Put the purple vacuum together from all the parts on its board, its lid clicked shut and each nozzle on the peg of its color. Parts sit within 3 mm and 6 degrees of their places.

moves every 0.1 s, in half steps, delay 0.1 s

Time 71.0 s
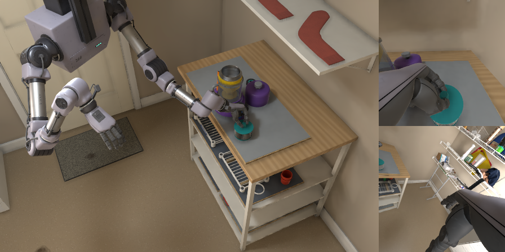C549 R413775482500600500580500440096t515488623i526605624m505606625r484606622l460602603e340785482 L551843552536585461427500432014t515469624i522440625m505441625r489460563l473462557e447792597

L502438499r500500497l500500498
L502418499
L500406500m500510495r500499497l500499498
L500400500
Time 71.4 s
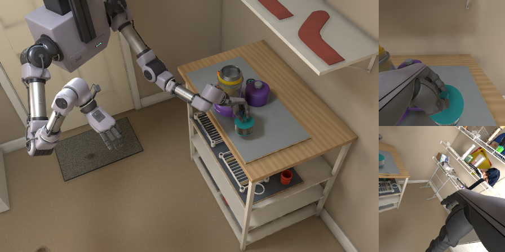C549 R413775482500600500580500440096t515488623i526605624m505606625r484606622l460602603e340785482 L551830552536585461427500432014t515469624i522440625m505441626r489460559l473462554e446793596

L500396500
L502396499r500499498l500499498
L499400503
L498398505
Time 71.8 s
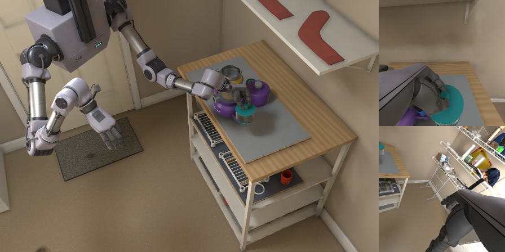C549 R413775482500600500580500440096t515488623i526605624m505606625r484606622l460602603e340785482 L551808552536585461427500432014t515469624i522440625m505441625r488458557l473461552e447789594

L491400513
L485400525
L477410540
L470422553
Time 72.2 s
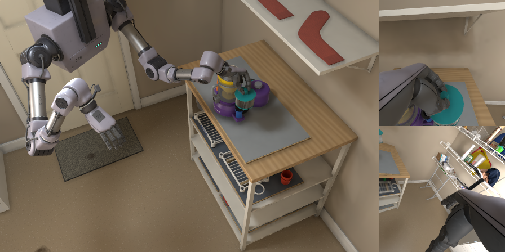C549 R413775482500600500580500440096t515488623i526605624m505606625r484606622l460602603e340785482 L549789554536585461427500432014t515469624i522440625m505441625r488458556l472461551e450785591

L461440566
L455456576
L455474576
L457484572
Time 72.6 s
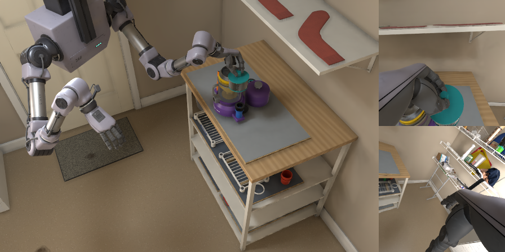C549 R413775482500600500580500440096t515488623i526605624m505606625r484606622l460602603e340785482 L542773566536585461427500432014t515469624i522440625m505441625r488458556l472461551e451787594

L467494556
L480500537
L491502518
L498500505
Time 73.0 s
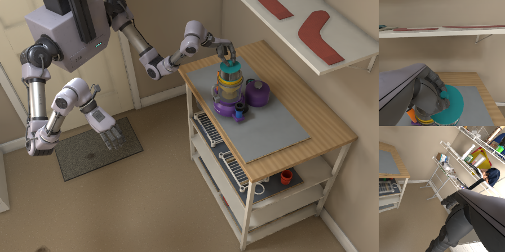C549 R413775482500600500580500440096t515488623i526605624m505606625r484606622l460602603e340785482 L534770580536585461427500432014t515469624i522440625m505441625r488458556l472461551e450793600

hold
L500500500500498500500
hold
hold
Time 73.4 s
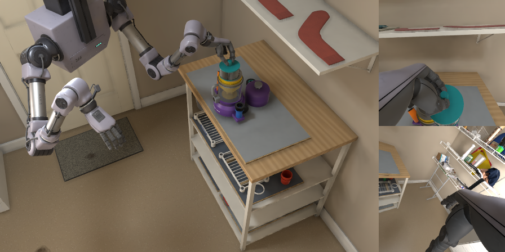C549 R413775482500600500580500440096t515488623i526605624m505606625r484606622l460602603e340785482 L533770581536585461427500431014t515469624i522440625m505441625r488458556l472461551e450793601

B500501500
B496509500
B489522500
L501500506 B483535499
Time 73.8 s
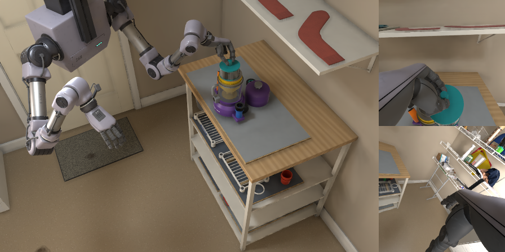C549 R413774484500600500580500440096t515488623i526605624m505606625r484606622l460602603e340785484 L534770583536585461428499431014t515469624i522440625m505441625r488458556l472461551e450793602

B481539499
B484533499
B491520500
hold
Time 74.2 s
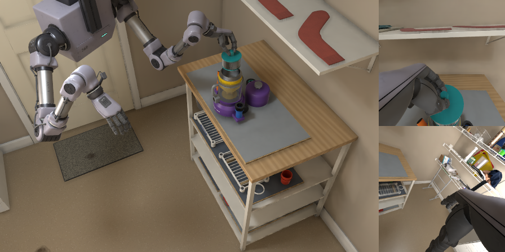C549 R416775501500600500580500440096t515488623i526605624m505606625r484606622l460602603e343785500 L537770600536585462427500431014t515469624i522440625m505441625r488458556l472461551e453793618

hold
hold
hold
hold
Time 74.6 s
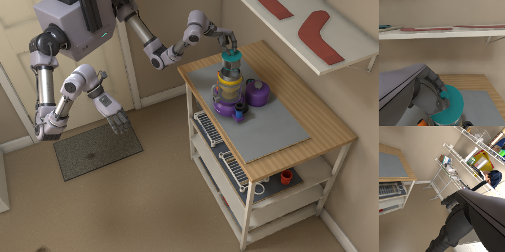C549 R416775501500600500580500440096t515488623i526605624m505606625r484606622l460602603e344785502 L537770600536585461427500431014t515469624i522440625m505441625r488458556l472461551e454793620

hold
hold
L500518500503500501500
L499536498507500501500
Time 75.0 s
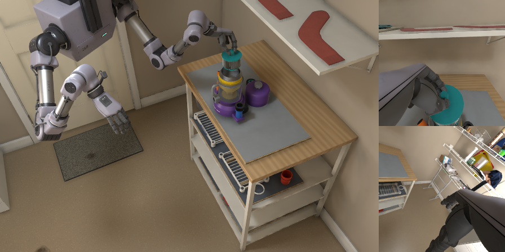C549 R416775501500600500580500440096t515488623i526605624m505606625r484606622l460602603e343785502 L537770600536585462427500431014t515469624i522440625m505441625r488458556l472461551e454793620

L499542498508500503500
L500536500505500502500
L500530500
L500526500
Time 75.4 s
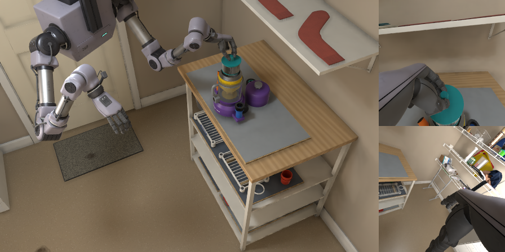C549 R416775501500600500580500440096t515488623i526605624m505606625r484606622l460602603e344785502 L537779600535587466427502431014t515469624i522440625m505441625r488458556l472461551e450796621

L500528500
L500536500
L500538500
L500536500
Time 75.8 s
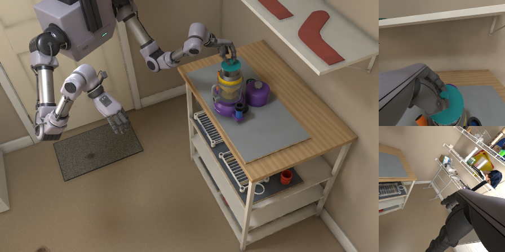C549 R416775501500600500580500440096t515488623i526605624m505606625r484606622l460602603e344785502 L537786600535587466427502431014t515469624i522440625m505441625r488458556l472461551e447799623

L500532500
L498528501
L498524501
L500518500
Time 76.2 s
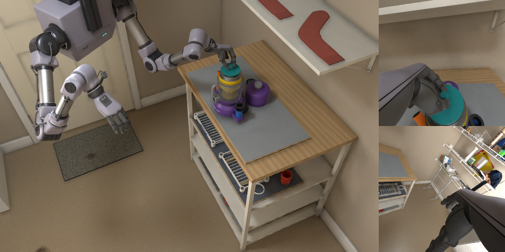C549 R416775501500600500580500440096t515488623i526605624m505606625r484606622l460602603e344785502 L537793600535587466427502431014t515469624i522440625m505441625r488458556l472461551e444802625

L500508500
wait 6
Lt501489497i500506498m500505498
Lt500501500i500501500m500501500
Li500499500m500499500
L500496500
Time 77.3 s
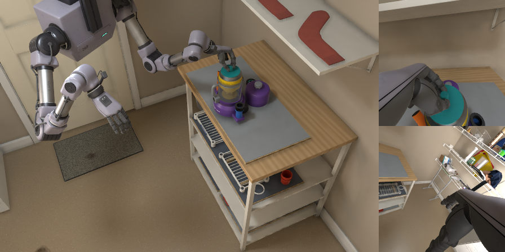C549 R416775501500600500580500440096t515488623i526605624m505606625r484606622l460602603e344785502 L537794600535587466427502431015t515470624i522440625m505441626r488458556l472461551e443803626

L500482500t500500499i500499500m500499500
L502464508500502500500t500501500i500499500m500499500
L513454536501512502500t500504500i501495500m500494500r500500501
L525458566503520501500t500508500i501491499m500490499r500501505l500501504
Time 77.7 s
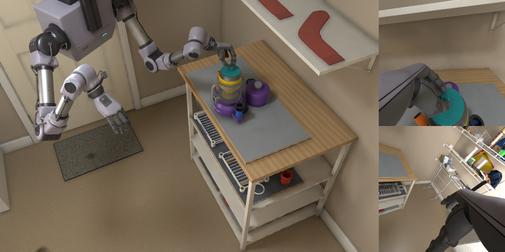C549 R416775501500600500580500440096t515488623i526605624m505606625r484606622l460602603e344785502 L537789602534587465426502433019t515472624i522438626m505439626r488458556l472461551e445802626

L537480584504526503500t500510500i501489500m500488500r500501505
L544508585504530503500t500510500i501489500m500488500r500501505l500501505
L550538576504528503500t500510500i501489500m500489500r500501505l500501505
L552562561504526503500t500511500i501489500m500489500r500501505
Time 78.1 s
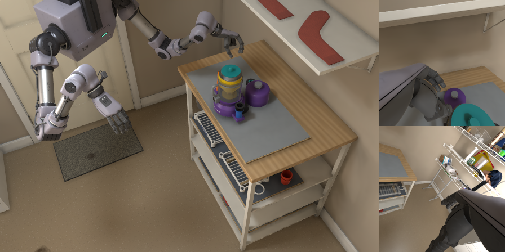C549 R416775501500600500580500440096t515488623i526605624m505606625r484606622l460602603e343785502 L546787619525589461414502449044t515483624i523425625m505425625r489459562l473462556e457801649

L552578546504522503500t500511500i501489500m500489500
L552588542503518501500t500511500i501489500m500489500
L549594536503516501500t500510500i501490500m500490500
L546596535503514501500t500506500
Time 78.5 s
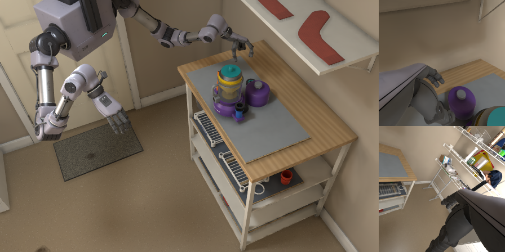C549 R416775501500600500580500440096t515488623i526605624m505606625r484606622l460602603e343785502 L555802628518590461407502462068t515495624i524412625m505412625r489460566l473463559e460799671

L541598533503512501500
L536598533503510501500
L532600533503508501500
L529598532504506500500
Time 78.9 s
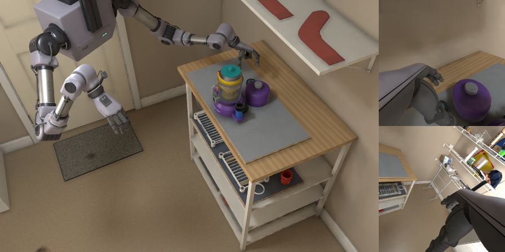C549 R416775501500600500580500440096t515488623i526605624m505606625r484606622l460602603e343785502 L565825637512591461404500473080t515501624i525406625m505406625r489460566l473463559e459798676

L526596530504506500500
L521588525503504501500
L516568519503502501500
L508548512
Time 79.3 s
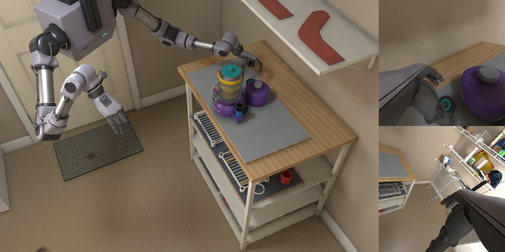C549 R416775501500600500580500440096t515488623i526605624m505606625r484606622l460602603e344785502 L571844643509592463403500477080t515501624i525406625m505406625r489460566l473463559e461797673

L504524505
hold
hold
hold
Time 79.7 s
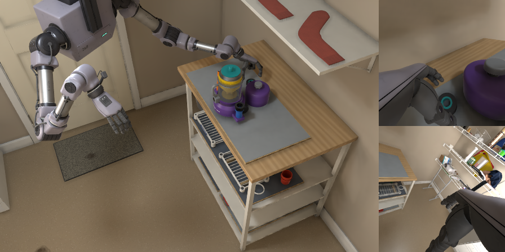C549 R416775501500600500580500440096t515488623i526605624m505606625r484606622l460602603e344785502 L571849644509593463403500477080t515501624i525406625m505406625r489460566l473463559e463797671

L497522499t500498500i500502500m500502500
L500542500t500495500i500505500m500505500
L499546498t500491500i499508500m500508500
L499542498t500490500i499510500m500510500
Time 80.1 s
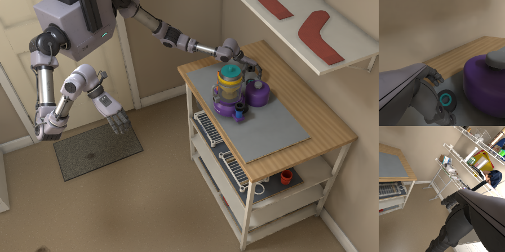C549 R416775501500600500580500440096t515488623i526605624m505606625r484606622l460602603e344785502 L571853644509593463403500477076t515499624i525408625m505408625r489460566l473463559e463797669

L500526500t500489500i499510500m500511500
Lt500489500i499511500m500511500
Lt500499500i500501500m500503500
L496504500501500502500t500497500i500501500m500501500
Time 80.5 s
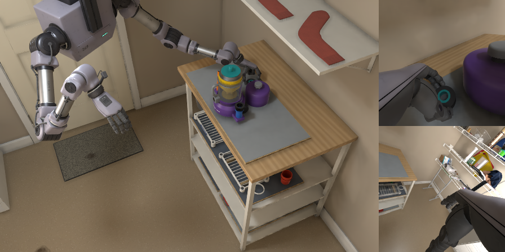C549 R416775501500600500580500440096t515488623i526605624m505606625r484606622l460602603e344785502 L572858644509593463403501477051t515487625i523421626m505421626r489460566l473463559e464796666

Lt501490499i500503500m500503499r500500497l500500498
Lt501486498i500507499m500506498
Lm500507498r500500497l500500497
Lt500487499i499509499m500510499r500500497
Lt500487498m500509499l500500498
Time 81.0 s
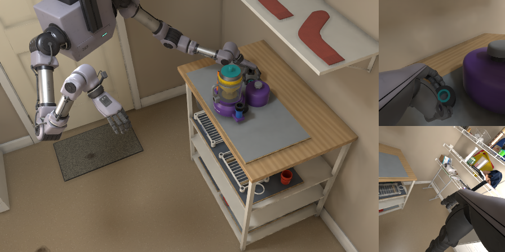C549 R416775501500600500580500440096t515488623i526605624m505606625r484606622l460602603e343785502 L572859644509593464403500477049t515485624i523421625m505420625r489460563l473462557e464797666

Lr500500497l500500498
Lt501485498r500499497l500500498
hold
L497500499r500499498l500499498
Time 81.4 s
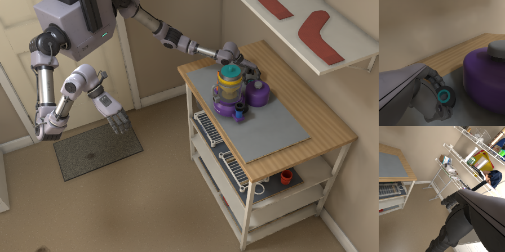C549 R416775501500600500580500440096t515488623i526605624m505606625r484606622l460602603e344785502 L572858644509593464403500477049t515485624i523422625m505421625r489460559l473462554e464797666

L497484499
L499462498r500499498l500499498
L499434498
L497414495
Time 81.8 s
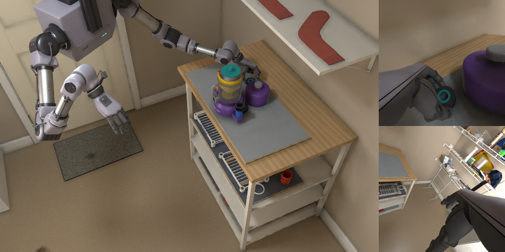C549 R416775501500600500580500440096t515488623i526605624m505606625r484606622l460602603e344785502 L571855644509593464403500477048t515485624i523422625m505422625r488459557l473461552e463797668

L495402494r500499499l500499499
L494398492500498500500
L492396488
L488398484498498501500
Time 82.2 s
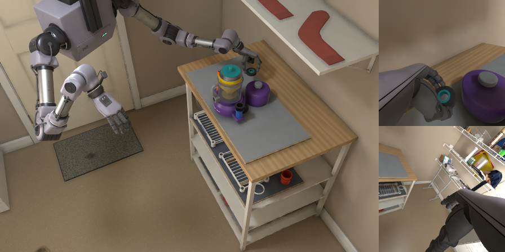C549 R416775501500600500580500440096t515488623i526605624m505606625r484606622l460602603e344785502 L570834643509593464403501476048t515485624i523422625m505422625r488457555l472461551e462796675

L481400476498498501500
L476402469500496500500
L469410459500494500500
L461414452500494500500
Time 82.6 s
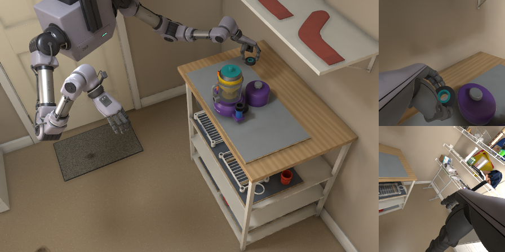C549 R416775501500600500580500440096t515488623i526605624m505606625r484606622l460602603e344785502 L567815639510593464403501474048t515485624i523422625m505422625r488457555l472460551e464794677

L456422446499494503500
L450426440499492503500
L448432434500490500500
L447438432500490500500
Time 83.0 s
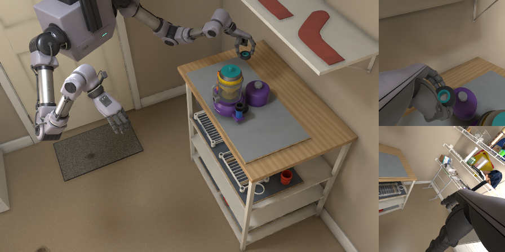C549 R416775501500600500580500440096t515488623i526605624m505606625r484606622l460602603e344785502 L558797629512593465405500469048t515485624i523422625m505422625r488457555l472460551e465795667

L446446426501486502500
L443458421501482502500
L447482419500478500500
L451500424500476500500
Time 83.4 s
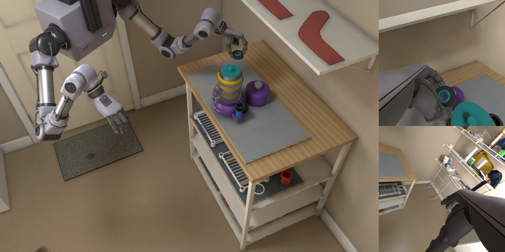C549 R416775501500600500580500440096t515488623i526605624m505606625r484606622l460602603e344785502 L546784614516593466409501459048t515485624i523422625m505422625r488457555l472460551e461797643

L466516445501482502500
L482522469501490502500t503485498l500499500
L492518488
L497506495500498500500
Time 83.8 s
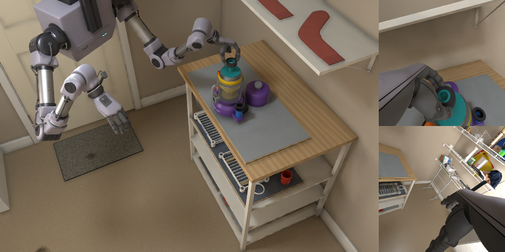C549 R416775501500600500580500440096t515488623i526605624m505606625r484606622l460602603e344785502 L537786601521593469416500446048t515485624i523422625m505422625r488457555l472460551e452797626

L501500497
hold
Lt500485498m500507499
L503504501
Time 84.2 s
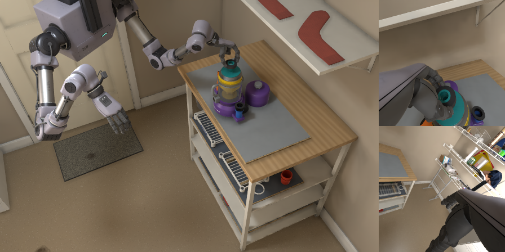C549 R416775501500600500580500440096t515488623i526605624m505606625r484606622l460602603e344785502 L537787600521593469417500445048t516486624i523422625m505422625r488457555l472460551e451798625

L503510501
L502516499
L500520500
L500522500
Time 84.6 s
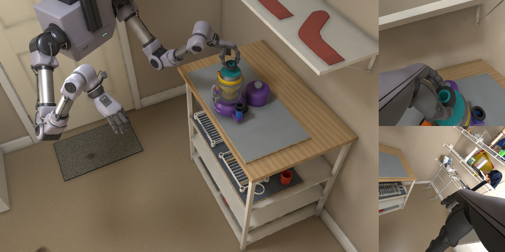C549 R416775501500600500580500440096t515488623i526605624m505606625r484606622l460602603e344785502 L537789600521593469417500445049t515485624i523422625m505422625r488457555l472460551e451798626

L500526500
L500524500
L497518499
L498510501
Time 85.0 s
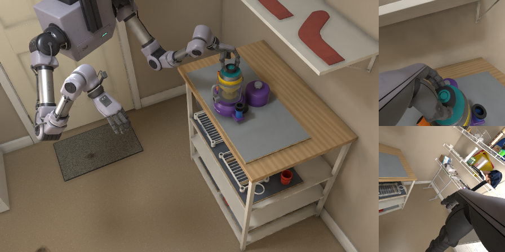C549 R416775501500600500580500440096t515488623i526605624m505606625r484606622l460602603e344785502 L537794600521593469417500445049t515485624i523422625m505422626r488457555l472460551e449801627

L500504500
hold
hold
L500500500t501489499i500505500m500505499
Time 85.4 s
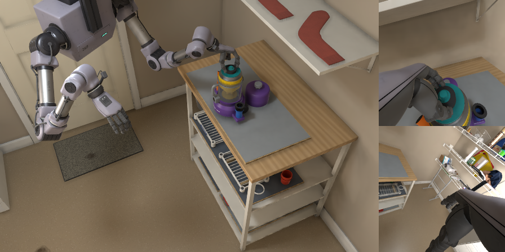C549 R416775501500600500580500440096t515488623i526605624m505606625r484606622l460602603e344785502 L537795600521593469417501445048t515485624i523422625m505422625r488457555l472460551e448801628

L500498500t500496500i500502500m500502500
Lt500501500i500499500m500499500
L500496500
L500482500i500499500m500499500
L504466505499502498500t500501500i500499500m500499500
L525454523499512498500t500503500i500497500m500497500
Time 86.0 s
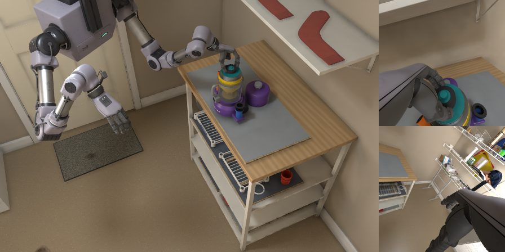C549 R416775501500600500580500440096t515488623i526605624m505606625r484606622l460602603e344785502 L537793600521593469417500445052t515487624i523421626m505420626r488457555l472460551e449800627

L549452541497522499500t500507500i501494500m500494500r500501503l500501502
L577468543495524498500t500508500i501491500m500491500r500501505l501502505
L594492532492522497500t500506500r500501505l501503505
L596522522490520498500t500502500r500501506l500502505
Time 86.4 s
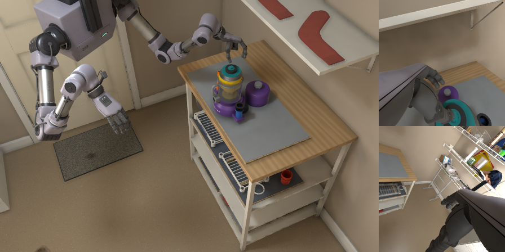C549 R416775501500600500580500440096t515488623i526605624m505606625r484606622l460602603e343785502 L547785606518592465410500456064t515494624i524415626m505414626r488458558l472461553e461796637

L590546516490522498500r500501505l500501504
L570572515492522497500r500501504l500500503
L554592516491520495500
L539602516491520495500r500501501
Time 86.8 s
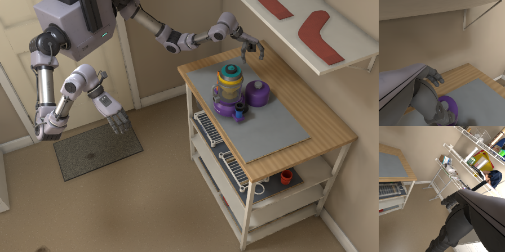C549 R416775501500600500580500440096t515488623i526605624m505606625r484606622l460602603e343785502 L566793610511589457404499472070t515496624i524411626m505410626r489459565l473463559e469791650

L532606515491520495500
L528602515492520497500r500500501
L521594512492518497500
L515570508495512498500
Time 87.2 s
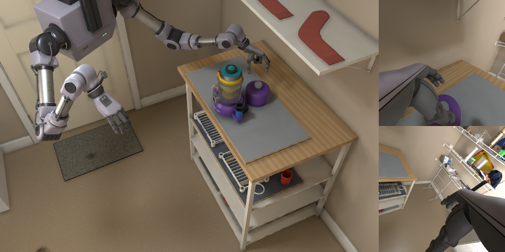C549 R416775501500600500580500440096t515488623i526605624m505606625r484606622l460602603e343785502 L573812613507587451401499485070t515496624i524411626m505410626r489460566l473463559e469792657

L509548505497508499500
L505526502
L501510502
hold
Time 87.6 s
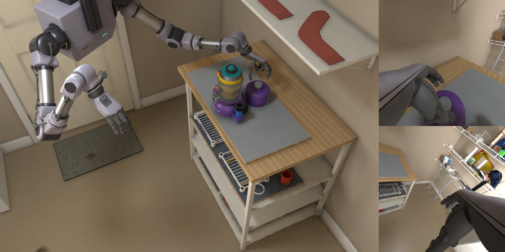C549 R416775501500600500580500440096t515488623i526605624m505606625r484606622l460602603e344785502 L576825614503585447400500494070t515496624i524411626m505410626r489460566l473463559e470791658

hold
L499520498t500499500i500501500m500502500
L499542498t500495500i500504500m500505500
L500548500t500492500i499508500m500508500
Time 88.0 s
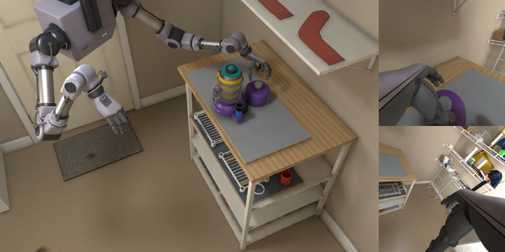C549 R416775501500600500580500440096t515488623i526605624m505606625r484606622l460602603e344785502 L576827614503585447400500494070t515496624i524411626m505411626r489460566l473463559e470791658

L500542500t500489500i499510500m500510500
L501524502t500489500i499510500m500511500
Lt500490500i499510500m500511500
Lt500490500i499511500m500511500
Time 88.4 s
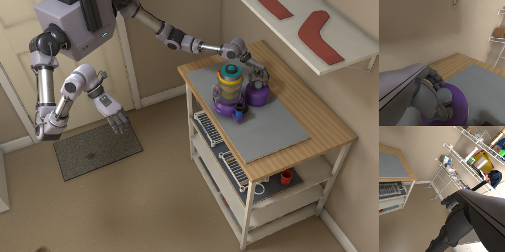C549 R416775501500600500580500440096t515488623i526605624m505606625r484606622l460602603e344785502 L575836614503585447400500494048t515485625i523422626m505422626r489460566l473463559e469791656

Lt500490500m500506500
Lt500498500i499506500m500500499
Lt501494498i500504499m500505498r500500499
Lt502482495i499510497m500511496r500500497l500499498
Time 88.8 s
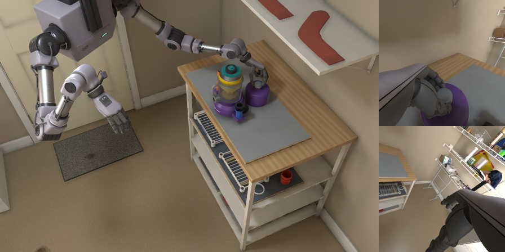C549 R416775501500600500580500440096t515488623i526605624m505606625r484606622l460602603e344785502 L576836614503585447400500494034t515479625i522430626m505429626r489460566l473463559e469791656

Lt503473491i499514495m500514495l500500497
Lt502478494i499510497m500511497r500500497
Lt502477494i499511497m500511497r500500497l500500498
Li499512497m500512497l500500498
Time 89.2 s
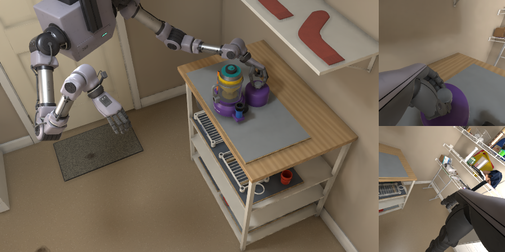C549 R416775501500600500580500440096t515488623i526605624m505606625r484606622l460602603e344785502 L575836615503585447400500494031t515477624i522431625m505431625r489460563l473462556e469791656

Lt502476493m500512496r500500497l500500498
hold
Lt502475493m500512496r500499497l500499498
Lt502474493i499513497r500499497l500499498
Lt502474492m500513495l500499498
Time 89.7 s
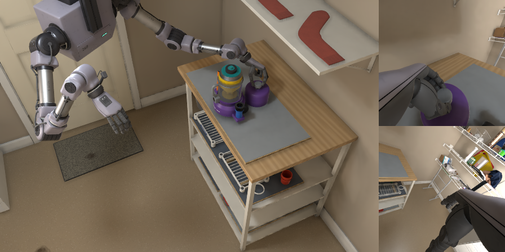C549 R416775501500600500580500440096t515488623i526605624m505606625r484606622l460602603e344785502 L575836614503585447400500494031t515478624i522432625m505431625r488459559l473462554e469791656

L500498500t502473491r500499498l500499498
L501482497t503472491i499514496
L505462491500496500500m500514495r500498499l500499499
L513442476500492500500t503472491
